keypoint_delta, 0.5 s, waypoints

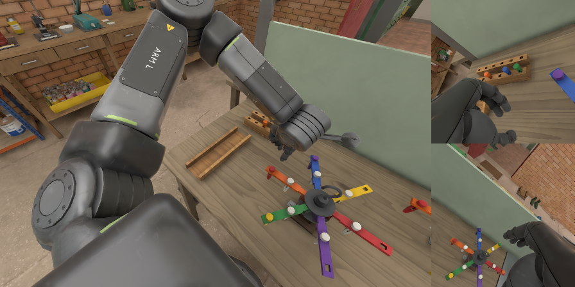R 494 79 11, 0 100 0, 71 0 71, 96, tips 15 -12 123, 21 106 124, 4 106 125, -13 107 122, -28 104 102. L 203 434 337, -1 100 -2, -26 -2 -97, 27, tips 15 -26 125, 24 -68 125, 6 -68 125, -10 -40 65, -21 -39 60. Base. Head 45 48. Camera 588, -1 75 66, 100 2 0

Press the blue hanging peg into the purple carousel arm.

R499500501501500500501500500 L549517632474500514527499490t500500500i500500500m500500500r500500500l500500500 B500500500 E499500
